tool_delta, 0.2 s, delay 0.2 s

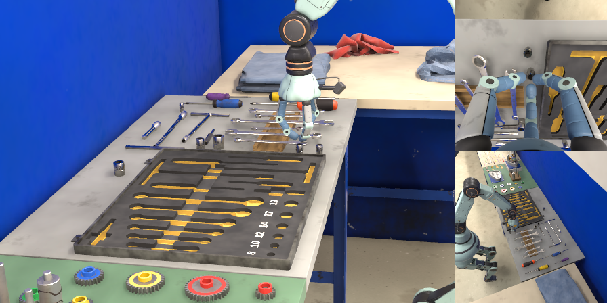R 141 572 1655, 0 100 0, -68 0 -73, 12, tips 0 -19 145, 10 6 143, -10 6 143. Base. Camera 1423, -2 34 94, 100 5 0

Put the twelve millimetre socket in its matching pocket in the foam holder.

R498500510500500500513t500498502i508504503m492504503
